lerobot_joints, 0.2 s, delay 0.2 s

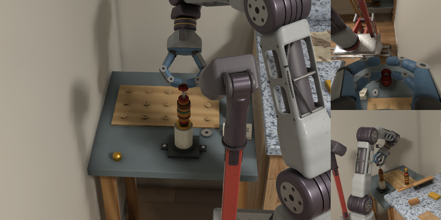R joints -35 21 96 24 102 -59, 584 310 244, -71 0 -71, 0 100 0, 10, tips 18 -17 129, 18 9 127, -18 18 131, -18 -18 131. Torso joints 299. Camera -563 249 1118, 77 7 -64, 8 -100 -2
{"j1.pos": -34.6, "j2.pos": 21.2, "j3.pos": 95.6, "j4.pos": 24.2, "j5.pos": 101.6, "j6.pos": -58.7, "grip.pos": 8, "thumb_x.pos": 18.5, "thumb_y.pos": -17.3, "thumb_z.pos": 128.6, "index_x.pos": 18.4, "index_y.pos": 8.5, "index_z.pos": 127.3, "middle_x.pos": -18.4, "middle_y.pos": 18.3, "middle_z.pos": 130.7, "ring_x.pos": -18.4, "ring_y.pos": -17.9, "ring_z.pos": 130.8, "t1.pos": 299.3}

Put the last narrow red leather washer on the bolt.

{"j1.pos": -33.8, "j2.pos": 23.0, "j3.pos": 93.9, "j4.pos": 23.7, "j5.pos": 101.8, "j6.pos": -59.4, "grip.pos": 8, "thumb_x.pos": 18.5, "thumb_y.pos": -18.0, "thumb_z.pos": 128.4, "index_x.pos": 18.4, "index_y.pos": 9.0, "index_z.pos": 127.5, "middle_x.pos": -18.4, "middle_y.pos": 10.0, "middle_z.pos": 127.1, "ring_x.pos": -18.4, "ring_y.pos": -9.7, "ring_z.pos": 127.4, "t1.pos": 299.3}
